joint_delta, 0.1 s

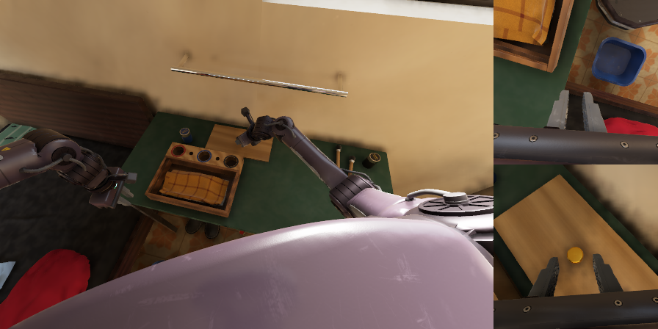R joints 25 20 -26 70 -37 -40 35, 640 -146 46, 51 25 -82, 44 -90 0, 45. L joints 92 57 -118 101 -64 -4 26, 447 302 116, 0 0 -100, -96 29 0, 18. Torso joints 808. Base. Camera 122 -17 723, 49 -14 -86, -27 -96 0

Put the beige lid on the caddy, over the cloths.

R526478482436529524474500 L500501500501500499500500 B500500500
